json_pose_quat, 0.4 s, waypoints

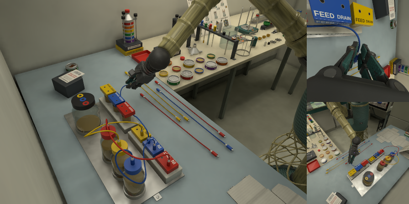R 915 -281 123, 48 -42 -77, 3 -87 49, 11. Camera 929 621 737, -10 -77 -63, -99 12 1
{"arm": {"position": [0.915, -0.281, 0.123], "rotation": [0.242, 0.938, 0.075, 0.238], "gripper": 0.011}}

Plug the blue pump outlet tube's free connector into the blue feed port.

{"arm": {"position": [0.916, -0.247, 0.177], "rotation": [0.293, 0.845, -0.019, 0.447], "gripper": 0.000}}
